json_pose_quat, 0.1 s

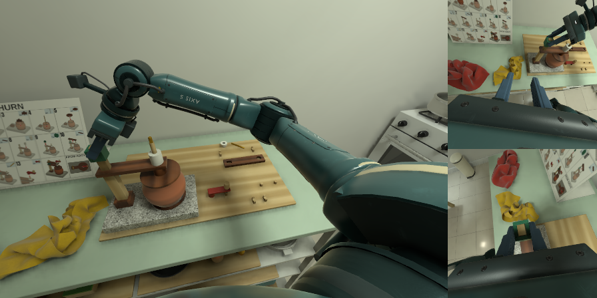R 544 38 255, 23 62 -75, 93 -36 0, 28. L 400 279 390, 57 -41 -71, -58 -81 0, 36. Base. Head -32 39. Camera 102 -46 519, 66 -42 -63, -54 -84 0
{"right": {"position": [0.544, 0.038, 0.255], "rotation": [0.200, -0.772, -0.530, -0.289], "gripper": 0.028}, "left": {"position": [0.400, 0.279, 0.390], "rotation": [0.114, 0.881, -0.282, 0.362], "gripper": 0.036}, "base": [0.000, 0.000, 0.000], "head": [-0.565, 0.676]}

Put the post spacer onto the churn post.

{"right": {"position": [0.544, 0.038, 0.226], "gripper": 0.000}, "left": {"position": [0.399, 0.279, 0.390]}}
